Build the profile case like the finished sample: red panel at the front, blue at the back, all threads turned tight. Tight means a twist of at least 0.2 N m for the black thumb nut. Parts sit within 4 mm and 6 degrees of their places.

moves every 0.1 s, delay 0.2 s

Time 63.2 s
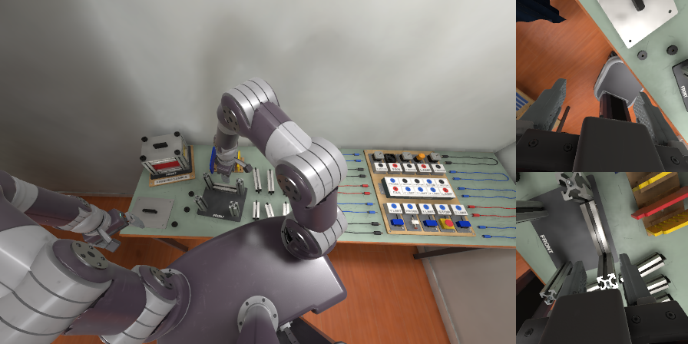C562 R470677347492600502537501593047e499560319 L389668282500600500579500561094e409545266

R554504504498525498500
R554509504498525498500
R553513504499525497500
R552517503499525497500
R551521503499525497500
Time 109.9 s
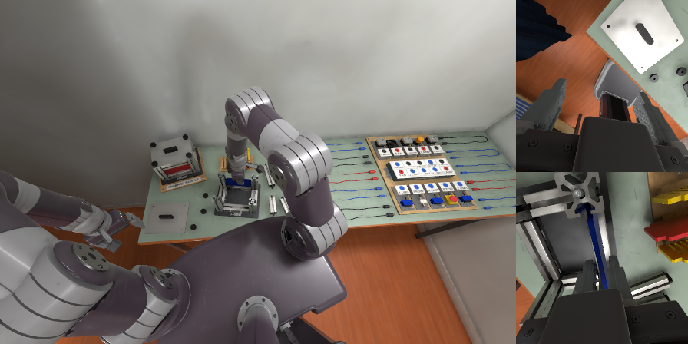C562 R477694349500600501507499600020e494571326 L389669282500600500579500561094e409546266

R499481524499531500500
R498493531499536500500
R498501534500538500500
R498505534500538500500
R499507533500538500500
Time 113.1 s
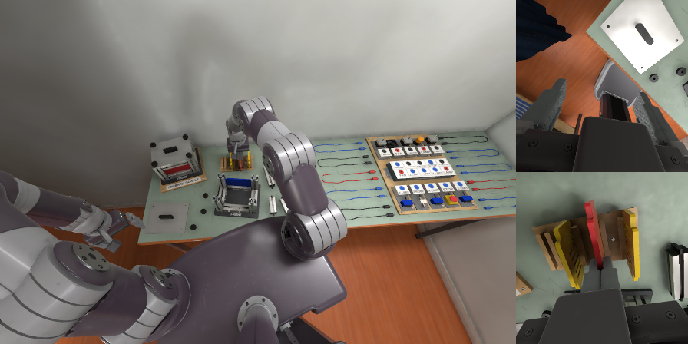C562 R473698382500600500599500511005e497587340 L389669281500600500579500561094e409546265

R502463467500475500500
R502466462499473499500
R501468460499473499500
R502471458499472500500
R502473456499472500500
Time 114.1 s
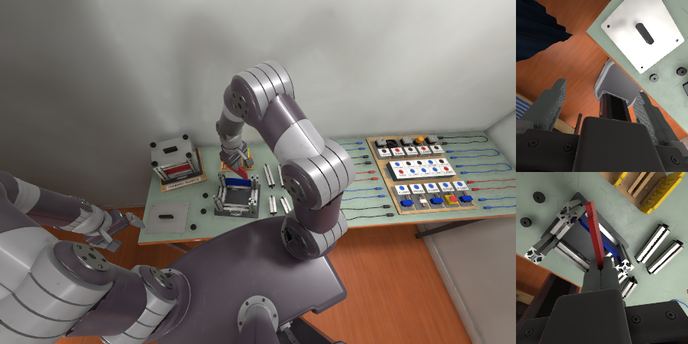C562 R475666345500600501552499585005e501551312 L389669282500600500579500561094e409546266

R503500453499473499500
R502513463499478500500
R502525477499484500500
R502527489500491500500
R501521496
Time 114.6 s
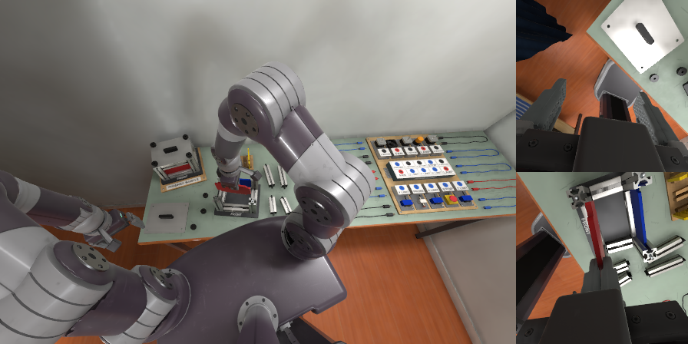C561 R475667324501600501511499599005e498549303 L388669282500600500579500561094e409546266

R501511499
hold
hold
hold
R501500499499500501500
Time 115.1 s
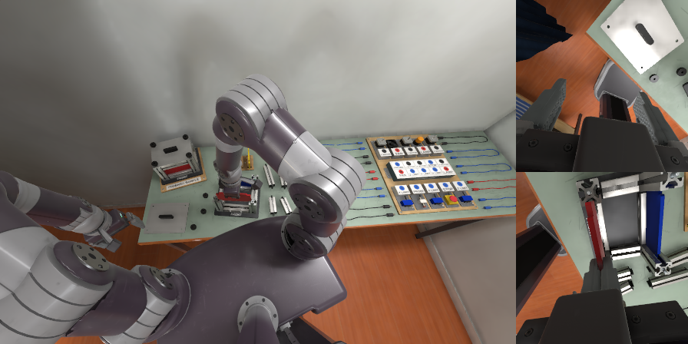C562 R476675322501600501505499600005e496553305 L389669282500600500579500561094e409546266

R500501499499500503500
R500503499500501504500
R501504499500501503500
R501504499
R501504500
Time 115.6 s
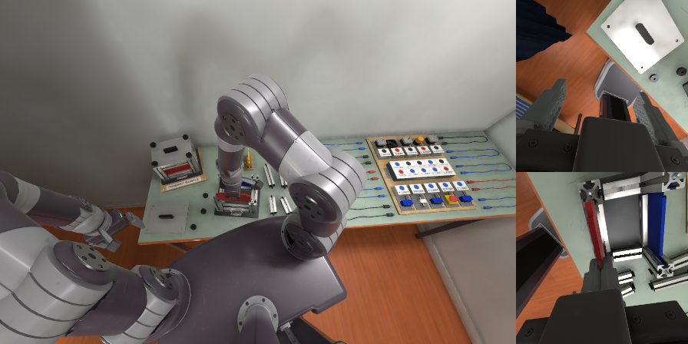C562 R475676321497600500506500600005e496554306 L389669282500600500579500561094e409546266

R501504499
R501502499
hold
hold
R502508499
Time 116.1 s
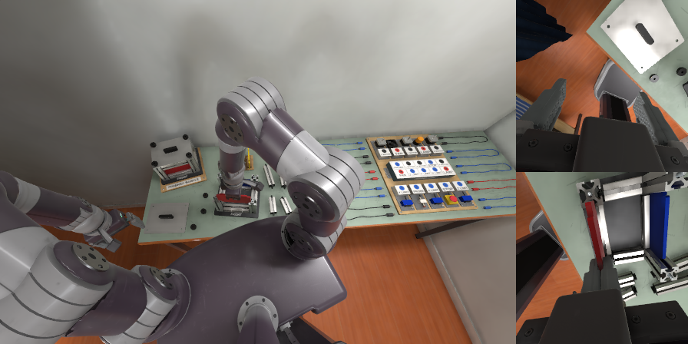C562 R475678321496600500506500600005e495555307 L389669282500600500579500561094e409546266

R503519499
R502528500
R502531500
R501528499
R501520499
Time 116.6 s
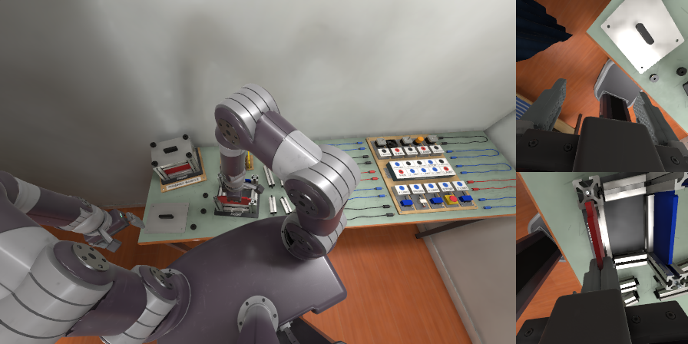C561 R475687322496600500506500600005e492565310 L389669282500600500579500561094e409546266

R502511499
hold
hold
hold
R501500499
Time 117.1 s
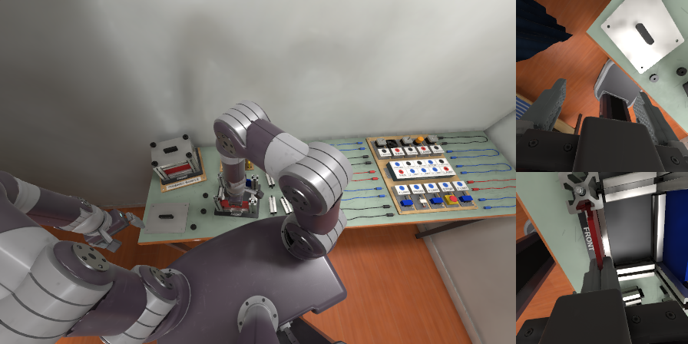C562 R475695321496600500506500600005e491570311 L389669282500600500579500561094e409546266

R501502499
R501503499
R501504500
R501505500
R501505499
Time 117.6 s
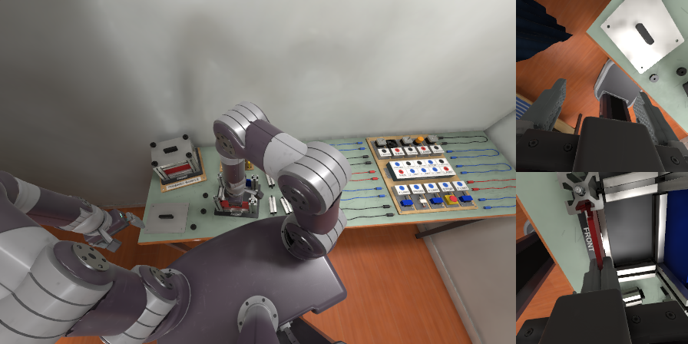C562 R475696321496600500506500600005e490571311 L389669282500600500579500561094e409546266

R502503499
R501499499
hold
R501499500
hold
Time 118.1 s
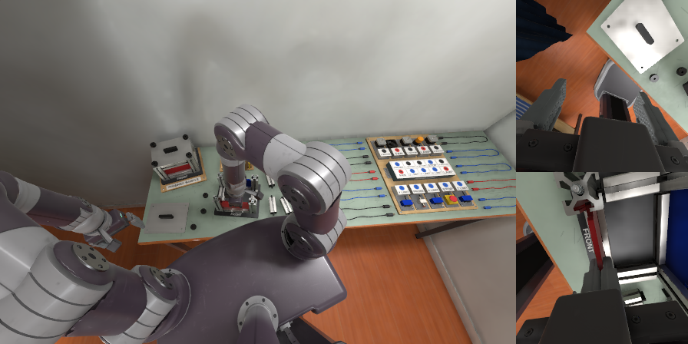C561 R475697321496600500506500600005e490572311 L389669282500600500579500561094e409546266

hold
hold
R501499499500500500515
hold
hold
hold
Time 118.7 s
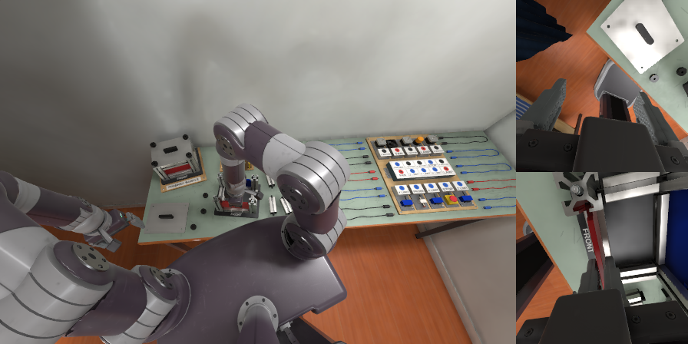C562 R475697321496600500506500600020e490572312 L389669282500600500579500561094e409546266

R501498499
R501489499
R501478500
R500471506500504500500
R498469513500510500506
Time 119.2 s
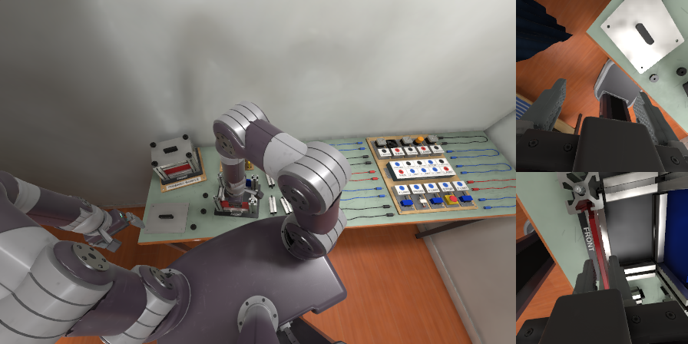C562 R475693321496600500506500600020e491568311 L389669282500600500579500561094e409546266

R495477528499520500500
R493486542499529499500
R492495551499533499500
R491501554499534499500
R491505553499535499500
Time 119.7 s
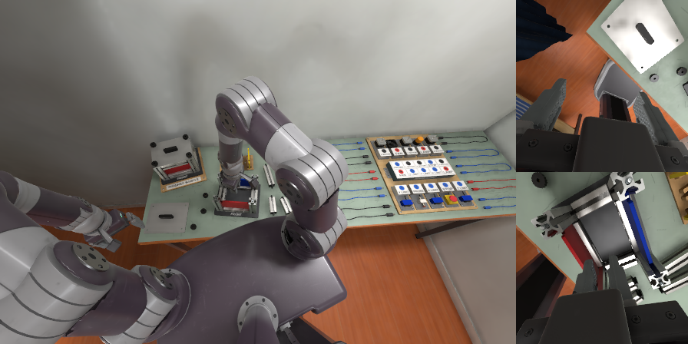C561 R472683338497600500543501590020e493562318 L388669282500600500579500561094e409546266

R491507552500535499500
R491508552500534499500
R491510552500534499500
R491513551501534499500
R491514549501533499500
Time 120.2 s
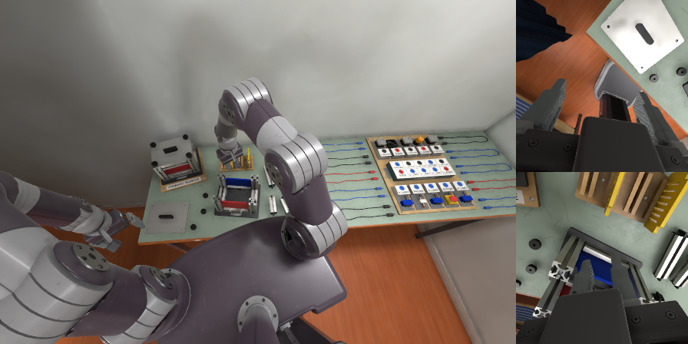C562 R467687366499600499588501547026e492574332 L389669282500600500579500561094e409546266

R493514540501526500500
R495513529501517500500
R498508516501509500500
hold
hold
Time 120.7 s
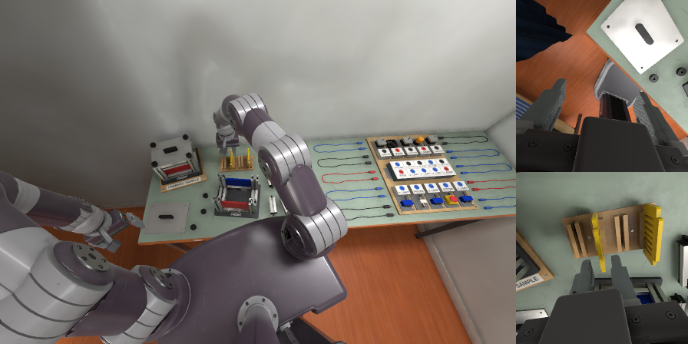C562 R463693384501600499600499509026e491590340 L389669281500600500579500561094e409546265

hold
R499511499501499501500
R499522500
R500527499
R500523500
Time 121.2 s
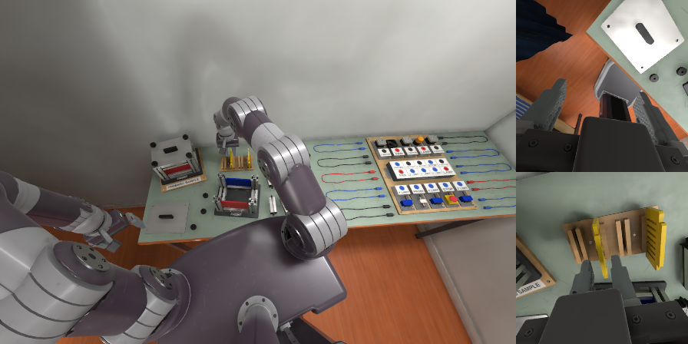C562 R462698384500600500600500509026e491594341 L389669282500600500579500561094e409546266

R501514499
hold
hold
R501499499500500500474
hold
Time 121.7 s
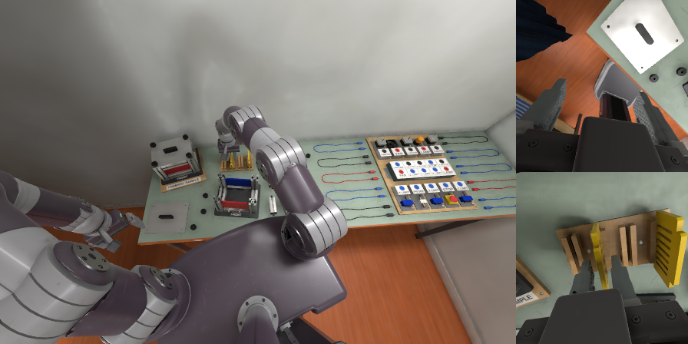C562 R462705384500600500600500509026e490600342 L389669281500600500579500561094e409546265

hold
hold
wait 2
R501487499
R500475499
R500461496
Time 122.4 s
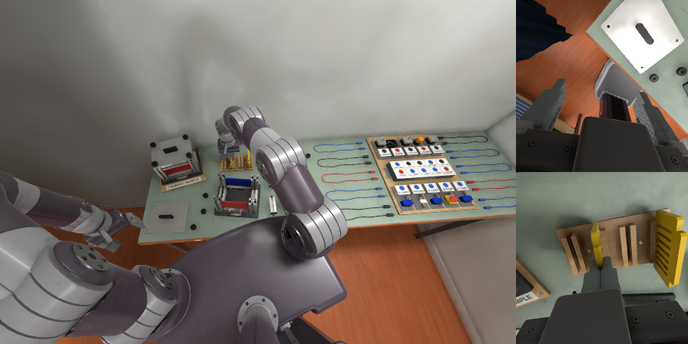C562 R462704384500600500600500509005e490598341 L389669281500600500579500561094e409546265

R500454491500502500500
R498450483500503500500
R496453475499503500500
R495457468499503500500
R495461464499503499500
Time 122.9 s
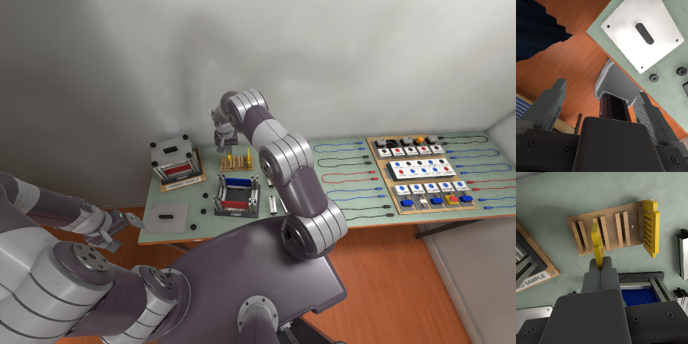C562 R462683379499600501600501506005e491577335 L389669281500600500579500561094e409546265

R494466459499503499500
R493470456499503500500
R493475452499504500500
R492481451499504500500
R492492450499503500500
